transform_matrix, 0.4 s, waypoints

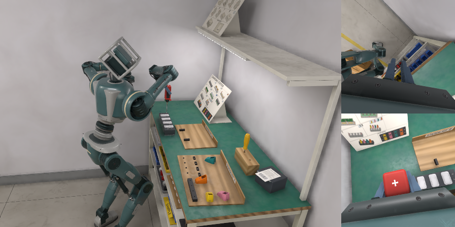R 510 42 229, 50 -28 -82, -50 -86 0, 42. L 318 329 181, 0 0 -100, 100 -3 0, 16. Base. Camera -826 -1495 997, 60 68 -42, 76 -64 5
right matrix: 0.707 -0.502 0.497 0.510 -0.414 -0.865 -0.285 0.042 0.573 -0.004 -0.820 0.229; gripper: 0.042
left matrix: 0.030 1.000 0.000 0.318 1.000 -0.030 -0.004 0.329 -0.004 0.000 -1.000 0.181; gripper: 0.016
base: 0.000 0.000 0.000

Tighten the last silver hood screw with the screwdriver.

right matrix: 0.707 -0.502 0.498 0.509 -0.413 -0.865 -0.285 0.043 0.573 -0.004 -0.819 0.224; gripper: 0.032
